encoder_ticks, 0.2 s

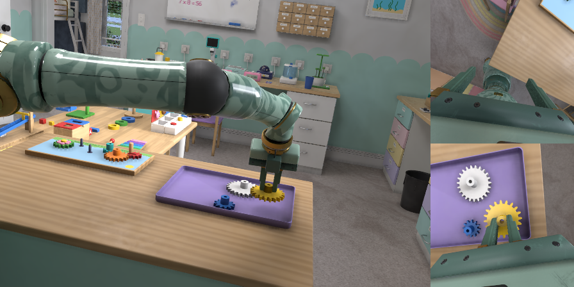R joints 44 95 -53 59 132 -66 -11, 391 -755 76, 33 -7 -94, -18 -98 1, 20. L joints 132 20 -93 106 -96 108 -129, 411 33 281, 0 0 -100, 0 -100 0, 110. Torso joints 236. Base. Camera -544 -539 456, 95 -7 -29, -4 -99 11
2551,3123,1449,2724,3547,1293,1920,20,3548,2271,986,3258,955,3276,583,110,236,0,0,2048

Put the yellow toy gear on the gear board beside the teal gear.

2553,3154,1483,2825,3500,1278,2025,0,3548,2271,986,3257,955,3276,582,110,236,0,0,2048
